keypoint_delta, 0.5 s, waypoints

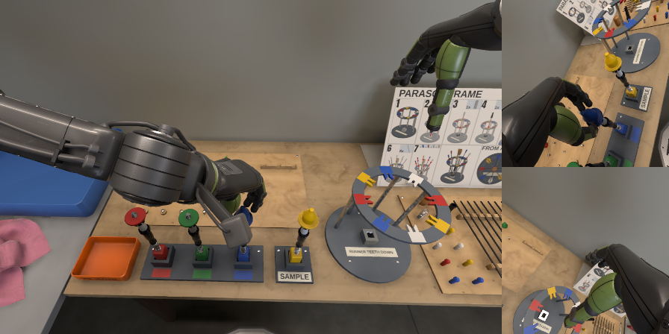R 252 208 323, 0 100 0, 0 0 100, 96, tips 15 -12 123, 21 106 124, 4 106 125, -13 107 122, -28 104 102. L -16 380 225, 0 100 0, -69 0 -72, 30, tips 15 -24 125, 24 -70 126, 6 -69 125, -10 -40 66, -21 -39 60. Base. Head 0 49. Camera 620, 0 75 66, 100 0 0

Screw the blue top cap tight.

R502501500500499500500499500 L502499498538500500460499503t500494500i499507500m500505500r500500500l500500500 B500500500
